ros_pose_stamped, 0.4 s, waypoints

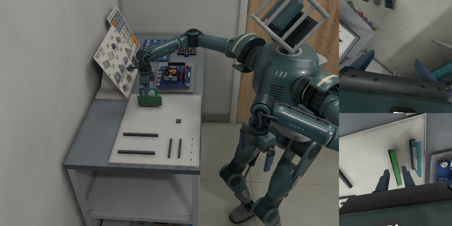R 444 -505 947, 0 0 -100, -57 -82 0, 34. L 413 262 1115, 0 0 -100, 0 100 0, 110. Base. Camera 1015 811 1916, -37 -70 -62, -87 50 -4
right_pose: {position: {x: 0.4435, y: -0.5051, z: 0.9466}, orientation: {x: 0.955, y: -0.298, z: -0.001, w: 0.001}}
right_gripper: {position: 0.0337}
left_pose: {position: {x: 0.4130, y: 0.2624, z: 1.1147}, orientation: {x: 0.000, y: 1.000, z: 0.000, w: 0.000}}
left_gripper: {position: 0.1100}
base: {forward: 0.0000, left: 0.0000, turn_left: 0.000}

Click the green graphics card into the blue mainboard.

right_pose: {position: {x: 0.4442, y: -0.5045, z: 0.9124}, orientation: {x: 0.955, y: -0.298, z: -0.001, w: 0.001}}
left_pose: {position: {x: 0.4130, y: 0.2624, z: 1.1146}, orientation: {x: 0.000, y: 1.000, z: 0.000, w: 0.000}}
base: {forward: 0.0002, left: 0.0001, turn_left: 0.000}
